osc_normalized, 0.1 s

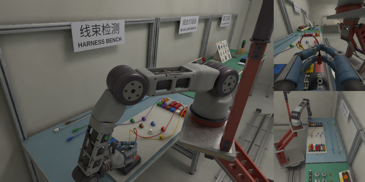R 475 205 922, -35 -93 -11, -93 36 0, 0, tips 19 -2 145, 18 6 147, -18 11 145, -18 -11 146. Base. Camera 236 792 1527, 33 -84 -44, -93 -38 3

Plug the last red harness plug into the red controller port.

[-0.005, -0.018, -0.029, -0.037, 0.009, 0.001, 0.99, 0.000, 0.000, 0.000, 0.000, 0.000, 0.000, 0.000, 0.000, 0.000, 0.000, 0.000, 0.000, 0.000, 0.000, 0.000]
